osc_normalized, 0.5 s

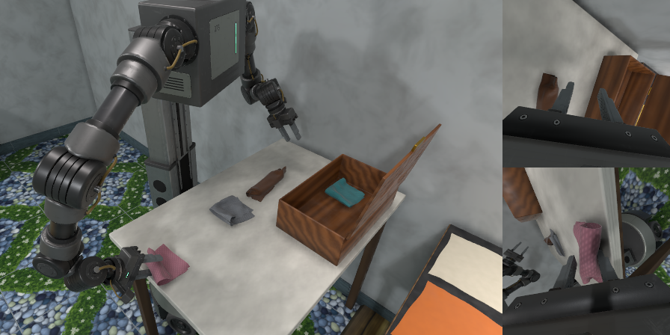R 111 -471 38, 33 75 -57, -23 -52 -82, 38. L 344 188 181, 53 10 -84, 83 -27 49, 45. Base. Camera 563 -957 822, -27 78 -57, 94 35 4

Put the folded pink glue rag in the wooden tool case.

[-0.013, -0.034, -0.040, -0.001, -0.004, -0.001, 0.66, 0.000, 0.000, 0.000, 0.000, 0.000, 0.000, 0.18, 0.000, 0.000, 0.000]
